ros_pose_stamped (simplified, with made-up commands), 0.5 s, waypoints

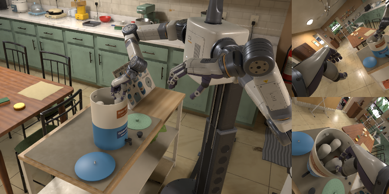R 462 -170 1089, 1 0 -100, 94 -35 1, 12, tips 14 28 124, 15 66 125, 6 44 70, -9 40 62, -21 40 56. L 393 428 1434, 30 -28 -91, -66 63 -41, 50, tips 15 -14 125, 21 -79 125, 4 -79 125, -13 -80 121, -27 -82 110. Base. Camera 718 1021 1776, -29 -82 -49, -95 31 3
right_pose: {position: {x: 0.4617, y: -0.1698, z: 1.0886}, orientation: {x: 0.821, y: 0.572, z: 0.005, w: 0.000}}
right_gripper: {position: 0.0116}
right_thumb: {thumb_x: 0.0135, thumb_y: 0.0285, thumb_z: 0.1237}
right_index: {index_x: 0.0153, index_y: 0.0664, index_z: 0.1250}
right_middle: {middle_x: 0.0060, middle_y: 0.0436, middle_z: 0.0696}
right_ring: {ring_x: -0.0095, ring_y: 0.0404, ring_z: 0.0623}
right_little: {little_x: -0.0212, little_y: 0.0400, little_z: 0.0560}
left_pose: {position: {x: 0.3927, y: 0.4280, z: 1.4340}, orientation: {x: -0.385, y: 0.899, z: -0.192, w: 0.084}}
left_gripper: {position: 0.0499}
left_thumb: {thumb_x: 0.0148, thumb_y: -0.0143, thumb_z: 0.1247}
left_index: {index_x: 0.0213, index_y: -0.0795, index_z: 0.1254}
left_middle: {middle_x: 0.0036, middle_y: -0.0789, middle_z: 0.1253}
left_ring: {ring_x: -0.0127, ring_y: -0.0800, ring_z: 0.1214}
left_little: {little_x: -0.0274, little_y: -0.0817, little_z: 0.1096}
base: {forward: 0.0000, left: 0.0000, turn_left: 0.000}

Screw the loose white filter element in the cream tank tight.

right_pose: {position: {x: 0.4620, y: -0.1693, z: 1.0844}, orientation: {x: 0.999, y: 0.037, z: 0.002, w: 0.003}}
right_gripper: {position: 0.0000}
right_thumb: {thumb_x: 0.0174, thumb_y: 0.0344, thumb_z: 0.1227}
right_index: {index_x: 0.0159, index_y: 0.0607, index_z: 0.1239}
right_middle: {middle_x: 0.0059, middle_y: 0.0436, middle_z: 0.0695}
right_ring: {ring_x: -0.0096, ring_y: 0.0404, ring_z: 0.0628}
right_little: {little_x: -0.0210, little_y: 0.0400, little_z: 0.0560}
left_pose: {position: {x: 0.3943, y: 0.4284, z: 1.4331}, orientation: {x: -0.385, y: 0.899, z: -0.193, w: 0.084}}
left_gripper: {position: 0.0498}
left_thumb: {thumb_x: 0.0147, thumb_y: -0.0144, thumb_z: 0.1247}
left_index: {index_x: 0.0213, index_y: -0.0794, index_z: 0.1254}
left_middle: {middle_x: 0.0037, middle_y: -0.0786, middle_z: 0.1253}
left_ring: {ring_x: -0.0126, ring_y: -0.0800, ring_z: 0.1216}
left_little: {little_x: -0.0275, little_y: -0.0818, little_z: 0.1095}
base: {forward: -0.0001, left: 0.0000, turn_left: 0.000}
